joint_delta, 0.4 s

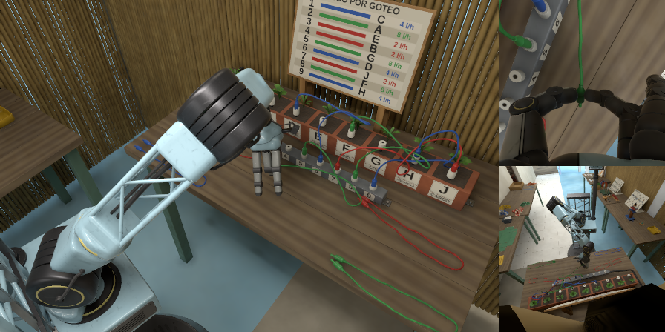R joints 36 46 61 110 117 -63 19, 693 27 68, 9 -23 -97, -81 -59 7, 9, tips 0 -19 157, 30 115 165, 0 13 160, -30 119 162. Torso joints 450. Base. Camera 120 -594 953, 42 56 -72, 76 -65 -6

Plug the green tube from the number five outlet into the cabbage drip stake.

R487376469560342499582491t500502499i500500500m500496498r500500500 B500500500
